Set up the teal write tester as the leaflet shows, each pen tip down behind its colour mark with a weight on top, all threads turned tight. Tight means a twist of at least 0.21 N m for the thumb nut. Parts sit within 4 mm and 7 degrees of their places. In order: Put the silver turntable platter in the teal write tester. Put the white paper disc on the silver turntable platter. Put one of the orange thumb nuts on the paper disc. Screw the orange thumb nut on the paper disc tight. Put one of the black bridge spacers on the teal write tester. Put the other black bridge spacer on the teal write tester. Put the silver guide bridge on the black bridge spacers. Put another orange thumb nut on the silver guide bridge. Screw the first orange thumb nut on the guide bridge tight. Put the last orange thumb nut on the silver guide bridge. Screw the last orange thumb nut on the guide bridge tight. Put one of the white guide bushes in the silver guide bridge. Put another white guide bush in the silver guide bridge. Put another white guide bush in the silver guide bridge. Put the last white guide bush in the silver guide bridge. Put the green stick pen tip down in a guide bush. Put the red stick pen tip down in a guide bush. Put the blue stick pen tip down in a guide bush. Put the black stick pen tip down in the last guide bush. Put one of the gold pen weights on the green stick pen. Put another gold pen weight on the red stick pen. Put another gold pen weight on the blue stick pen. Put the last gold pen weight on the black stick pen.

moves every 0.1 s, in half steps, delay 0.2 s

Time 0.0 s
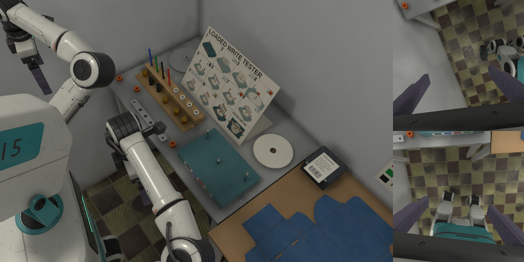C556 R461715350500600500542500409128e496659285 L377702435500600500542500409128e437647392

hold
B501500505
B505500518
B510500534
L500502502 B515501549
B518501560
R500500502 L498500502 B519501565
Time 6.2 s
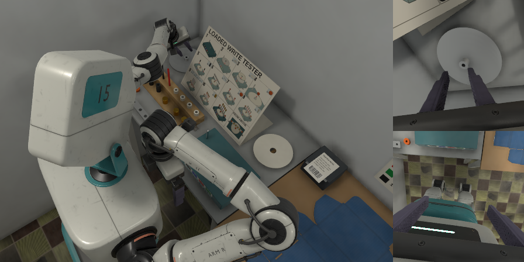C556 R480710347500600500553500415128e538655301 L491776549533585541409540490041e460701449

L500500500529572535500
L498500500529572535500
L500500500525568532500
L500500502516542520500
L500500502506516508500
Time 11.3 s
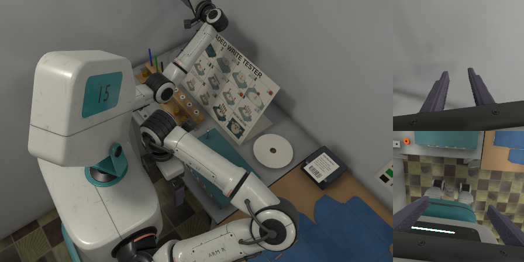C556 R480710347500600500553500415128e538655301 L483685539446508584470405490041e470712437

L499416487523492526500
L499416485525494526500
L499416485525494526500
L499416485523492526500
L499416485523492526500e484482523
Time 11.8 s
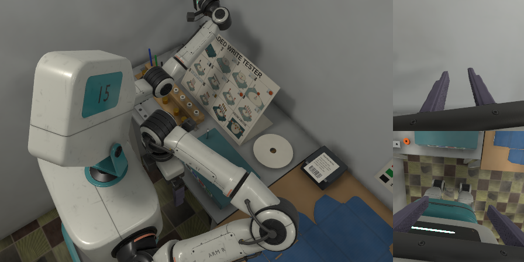C556 R480710347500600500553500415128e538655301 L482662535442476578495406467041e469708440

L502420484523494524500
L501428488522494521500
L502446490517496516500
L502466492510498510500
L501484496505500507500
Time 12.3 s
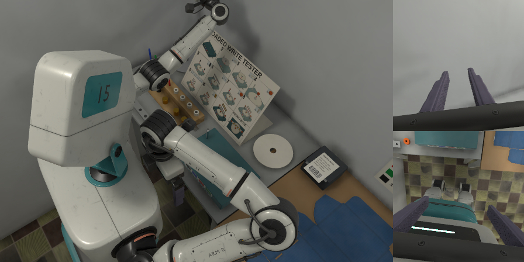C556 R480710347500600500553500415128e538655301 L482640532445449566517416449041e465704444

L500496500502500502500
hold
hold
hold
L500498500502500500500
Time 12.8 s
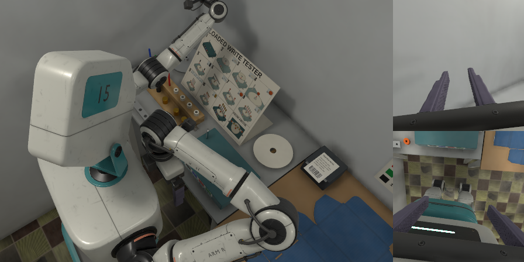C556 R480710347500600500553500415128e538655301 L483637531447444564521418446041e464704445

L498492498503498505500
L495484493506494508500
L495476487511492513500
L496468481516490518500e492510508
L499462477519488523500e486514509
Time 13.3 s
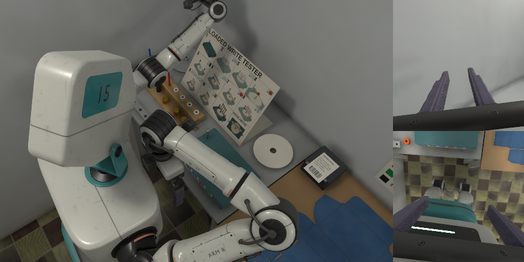C556 R480710347500600500553500415128e538655301 L482634529448438559527422443041e463704446

L505458470520486527500e485514513
L508456463523484532500e478518517
L516458458526480537500e475518519
L525460452529478542500e473518520
L538468449531474546500e473518520
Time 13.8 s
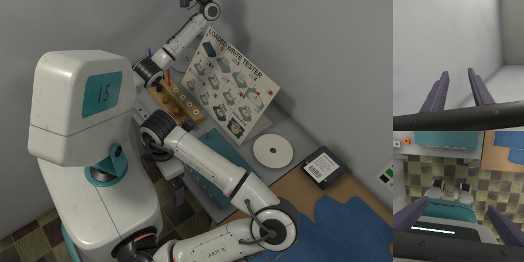C556 R480710347500600500553500416128e538655301 L484623521461415537555447435041e458709449

L549476446532472548500e471516520
L563492447533470553500e465518521
L573506449535466555500e461516520
L580526455534462559500e460520524
L586542464534460559500e454518520
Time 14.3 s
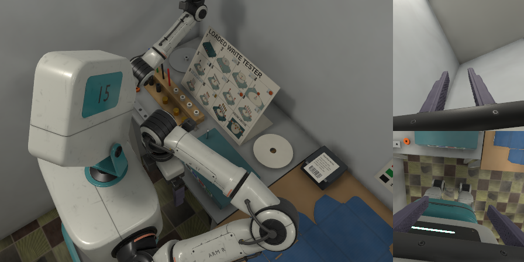C556 R480710347500600500553500415128e538655301 L499618506501400503585499447041e449714454

L587562477534458559500e457518517
L586580491535456561500e453516516
L581594506535454561500e451514518
L569606522536452557500e451510516
L558614536537452556500e452510512
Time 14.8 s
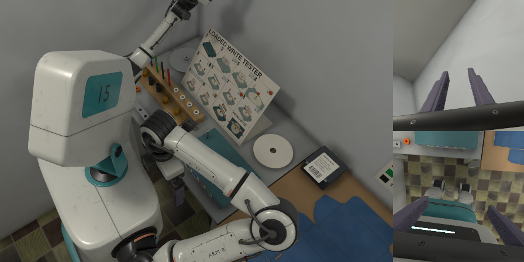C556 R480710347500600500553500415128e538655301 L522636502557419486581558493041e437719459

L543616547537452554500e451510509
L526616557536452551500e450508511
L510612566536454549500e453506510
L496604571537458545500e457502507
L486592571535460543500e464502506
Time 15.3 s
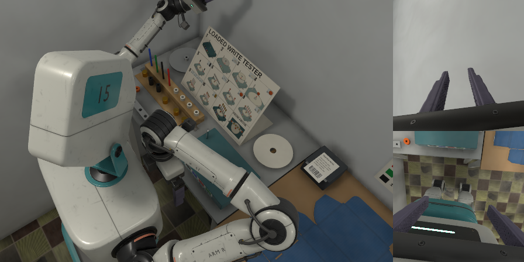C556 R480710347500600500553500415128e538655301 L531668516592460500535582546041e424721462

L478582569534462539500e462500506
L471568565533466534500e464498504
L465558562532470532500e469498503
L465546556529474527500e472496504
L467536548525478524500e475496502
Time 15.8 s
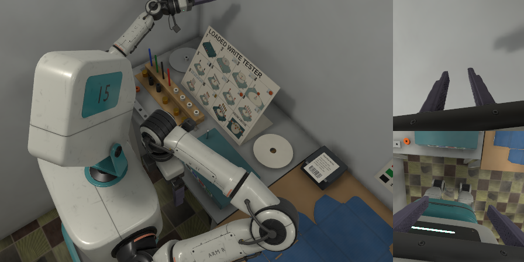C556 R480710347500600500553500416128e538655301 L525689534596490525488566574041e415722463

L471526538522482519500e481498502
L474520531517486516500e484498500
L483514523512490511500
L486506515509492506500
L494504507505496503500
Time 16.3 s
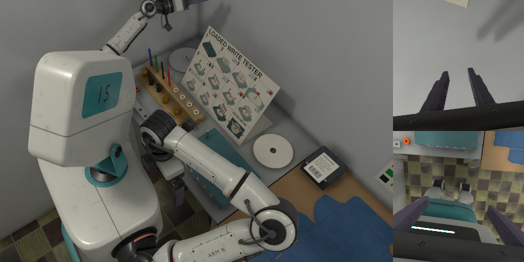C556 R480710347500600500553500415128e538655301 L517696544592500539466547582041e410721463

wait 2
L500500500
hold
L498504500500500502500
L496516501499498506500
L491532502495498511500
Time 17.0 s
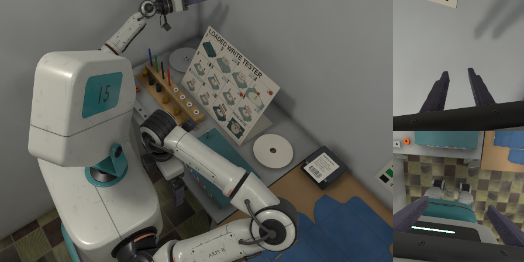C556 R480710347500600500553500415128e538655301 L516696545592501540464544582041e409721463

L485554505493496521500
L480574506492496527500
L476584505491496531500
L474590504490494533500
L472588506490494533500
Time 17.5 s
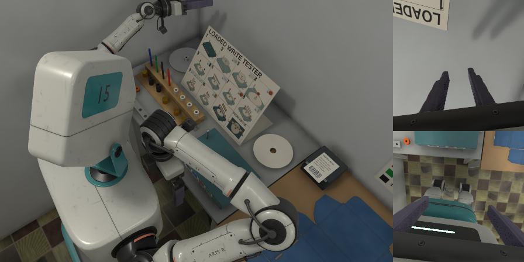C556 R480710347500600500553500416128e538655301 L513710546589518542454541579041e404718464

L472590504490494533500
L472588506492494533500
L472588504492494533500
L472588504490494533500
L472588504490494533500
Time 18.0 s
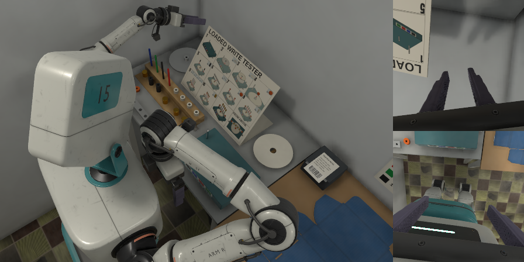C556 R480710347500600500553500415128e538655301 L505734547576548545438530572041e403716464

L472586504490492533500
L470586504492492533500
L468584505492494533500
L470584504492494533500
L473578502493492531500
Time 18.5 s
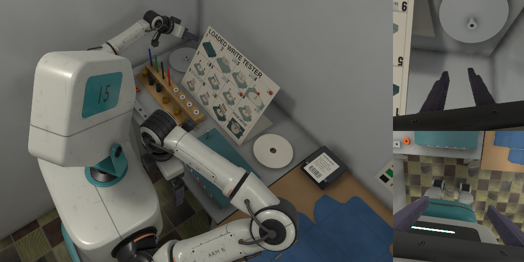C556 R480710347500600500553500415128e538655301 L497758548554572544427515566041e410717465

L475566502494494527500
L481546502496496519500
L490526500498498510500
L496512501499498504500
hold
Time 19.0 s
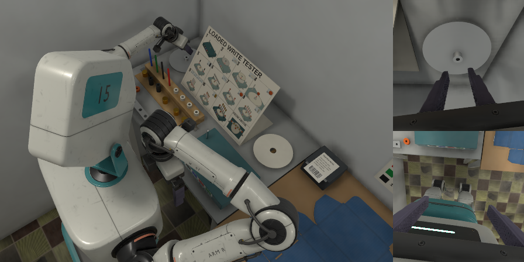C556 R480710347500600500553500415128e538655301 L491775549534585541422501562041e420718464

hold
L502510498
L502522498
L502538498502502500500
L502544498
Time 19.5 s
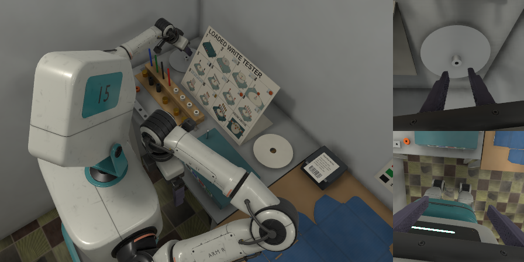C556 R480710347500600500553500416128e538655301 L491778549533585541421500561041e421719463

L502536500
L500522502
L500508500
hold
hold
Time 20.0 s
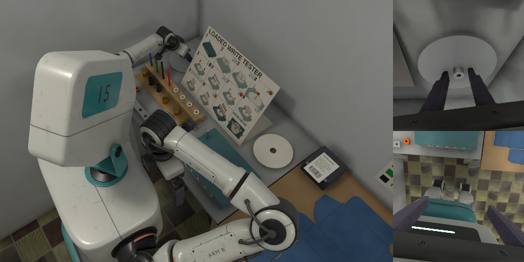C556 R480710347500600500553500415128e538655301 L491787549533585542422500562041e422722462

L500500500
L500500500500500500460
L500500500500500500460
L500500500500500500460
hold
L500500500500500500475
hold
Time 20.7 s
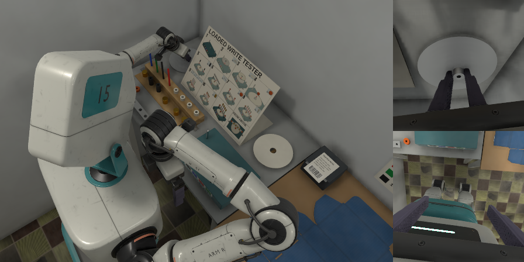C556 R480710347500600500553500415128e538655301 L491786549533585542422500562023e422722462

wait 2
L500490500
L500474500
L498440502
L494412499
L488394497
L486388497
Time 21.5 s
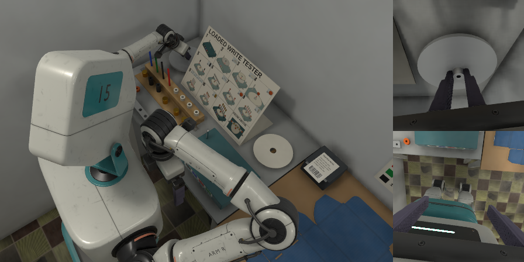C556 R480710347500600500553500415128e538655301 L490779549532585542422499562022e419718464

L484388496
L485388494
L484386496
L485388494
L487390487
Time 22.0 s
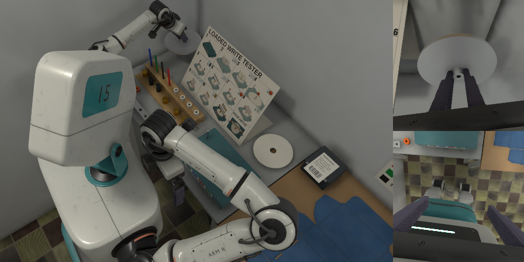C556 R480710347500600500553500415128e538655301 L486750548532585542422500562022e414707466

L492396473
L502418445
L515444417
L523472401
L526492395
